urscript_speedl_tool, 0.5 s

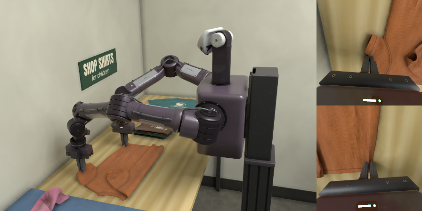R -205 743 1445, 0 100 0, -95 0 31, 5. L -373 731 1188, 0 100 1, 95 1 -32, 3. Base. Camera 1539, -1 35 94, 100 4 0

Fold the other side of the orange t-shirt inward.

speedl(in_tool([0.000, -0.011, -0.026, -0.09, -0.01, 0.00]), a=5) # right
rq_move(241) # right
speedl(in_tool([0.000, 0.037, -0.071, 0.08, -0.01, 0.00]), a=5) # left
rq_move(255) # left
set_base([0.000, 0.000, 0.000])
